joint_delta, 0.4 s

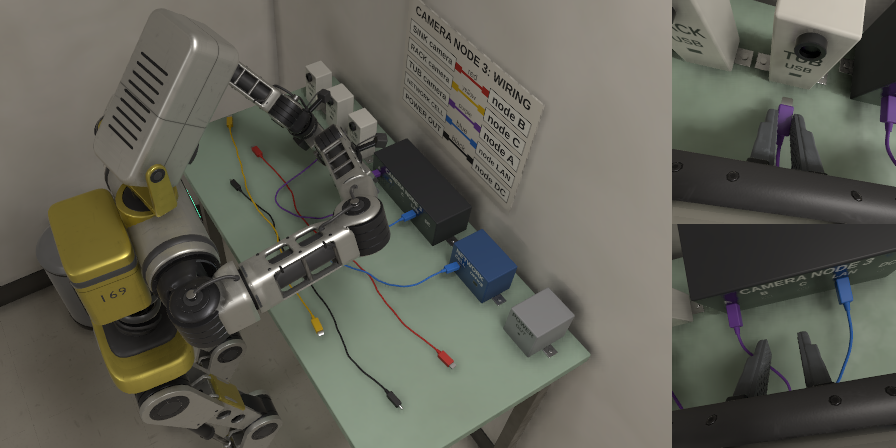R joints 98 0 -108 81 -108 69 83, 523 68 94, 47 3 -88, 7 -100 0, 30. L joints 100 54 -121 111 49 -53 -101, 523 256 54, 58 4 -81, 7 -100 0, 15. Torso joints 414. Base. Camera -14 -808 1222, 29 56 -78, 89 -45 1

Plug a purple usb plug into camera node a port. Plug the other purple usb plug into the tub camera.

R502513502515501504500500 L499493503501500495507485 B500500500
